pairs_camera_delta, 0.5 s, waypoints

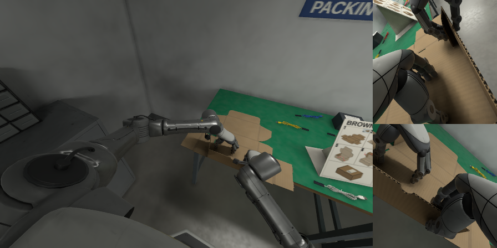R 297 213 673, 0 71 71, 44 -63 64, 14, tips 16 33 134, 25 65 135, 7 62 135, -11 59 131. L 219 147 778, 1 71 71, -97 -18 19, 74, tips 11 -5 133, 25 -95 135, 6 -96 135, -11 -97 132. Base. Head 27 45. Camera 1471, 0 -71 -70

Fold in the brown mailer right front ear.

R: position x=+1 y=+0 z=+1 rotation rx=+0.7 ry=+0.2 rz=-0.2 grip=+37 thumb thumb_x=-3 thumb_y=-17 thumb_z=-1 index index_x=-1 index_y=+22 index_z=+0 middle middle_x=+0 middle_y=+20 middle_z=+1 ring ring_x=+0 ring_y=+22 ring_z=+0 | L: position x=-2 y=+8 z=+6 rotation rx=-0.3 ry=-0.6 rz=+0.4 grip=-1 thumb thumb_x=+0 thumb_y=-2 thumb_z=+0 index index_x=+0 index_y=+0 index_z=+0 middle middle_x=+0 middle_y=+0 middle_z=+1 ring ring_x=+0 ring_y=+0 ring_z=+0
